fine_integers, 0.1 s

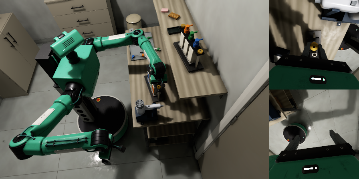R 403 -565 330, 0 0 -100, 0 -100 0, 110. L 638 -40 195, 0 0 -100, -99 -14 0, 29. Base. Camera 650 -773 1250, -15 55 -82, 99 11 -10
40320,-56515,33038,-31395,3,28,11000,63850,-4045,19527,-23704,20539,18,2865,0,0,0

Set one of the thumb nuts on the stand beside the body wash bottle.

40316,-56540,33025,-31405,3,13,11000,63817,-4024,17918,-24008,20295,11,89,-6,15,-2
